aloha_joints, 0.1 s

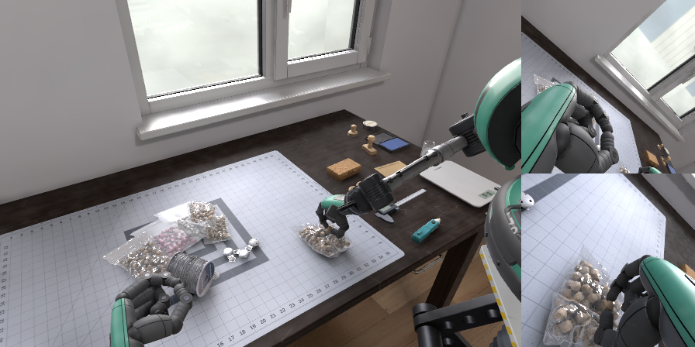R joints -8 59 -27 132 3 -88 95, 337 -299 45, -1 -1 -100, 71 -70 0, 5, tips 17 33 106, 18 61 108, 6 44 64, -10 42 58, -21 41 52. L joints 36 31 -18 77 118 -70 9, 530 112 282, -41 -91 -9, -91 41 1, 0, tips 17 -40 105, 20 -51 107, 7 -44 68, -10 -41 60, -22 -40 55. Torso joints 287. Camera 340 384 679, 22 -80 -56, -97 -26 -1
[0.621, 0.540, -0.319, 1.337, 2.055, -1.222, 0.163, 0.00, 0.017, -0.040, 0.105, 0.020, -0.051, 0.107, 0.007, -0.044, 0.068, -0.010, -0.041, 0.060, -0.022, -0.040, 0.055, -0.143, 1.025, -0.469, 2.297, 0.056, -1.537, 1.661, 0.05, 0.017, 0.033, 0.106, 0.018, 0.061, 0.108, 0.006, 0.044, 0.064, -0.010, 0.042, 0.058, -0.021, 0.041, 0.052, 0.287]

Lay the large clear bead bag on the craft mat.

[0.621, 0.540, -0.319, 1.337, 2.055, -1.222, 0.163, 0.00, 0.018, -0.041, 0.105, 0.020, -0.049, 0.106, 0.007, -0.044, 0.067, -0.010, -0.041, 0.060, -0.021, -0.040, 0.055, -0.144, 1.013, -0.481, 2.271, 0.038, -1.515, 1.663, 0.00, 0.018, 0.036, 0.104, 0.019, 0.056, 0.105, 0.006, 0.044, 0.064, -0.010, 0.042, 0.058, -0.021, 0.041, 0.052, 0.287]
